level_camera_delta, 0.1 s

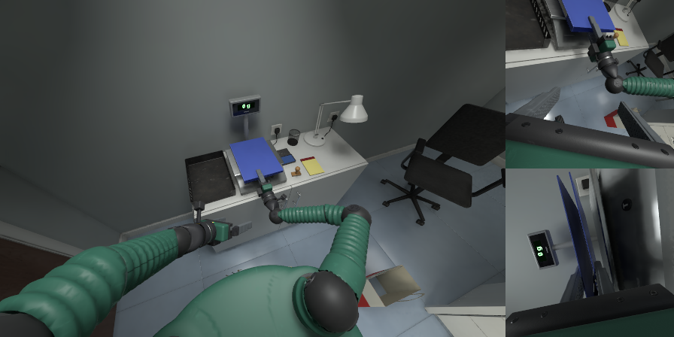R 31 732 577, -30 0 95, 0 100 0, 21. L -67 627 253, 48 73 48, 88 -38 -29, 110. Base. Head -20 50. Camera 1678, 0 77 64, 100 0 0

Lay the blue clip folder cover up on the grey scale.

R501505500501501500479 L500500500 B500500500 E500500
